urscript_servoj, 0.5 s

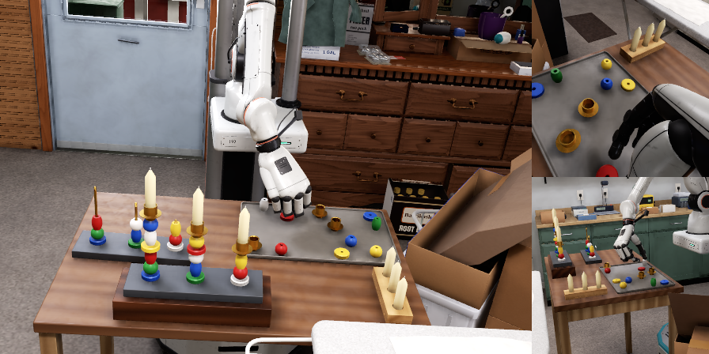R joints 4 21 125 47 35 -77, 511 98 56, -33 20 -92, 89 40 -23, 40, tips 16 -1 177, 29 59 165, 9 62 105, -14 57 94, -30 55 84. Torso joints 536. Camera 1935 -219 874, -88 14 -45, 12 99 8
servoj([0.0624, 0.3698, 2.1844, 0.8225, 0.6122, -1.3476])
rq_move(181)
set_thumb([0.016, -0.001, 0.177])
set_index([0.029, 0.059, 0.165])
set_middle([0.009, 0.062, 0.105])
set_ring([-0.014, 0.057, 0.094])
set_little([-0.030, 0.055, 0.084])
set_torso([0.536])

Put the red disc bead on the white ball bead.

servoj([0.0629, 0.4797, 2.1747, 0.9965, 0.5549, -1.5138])
rq_move(177)
set_thumb([0.016, -0.003, 0.177])
set_little([-0.030, 0.056, 0.085])
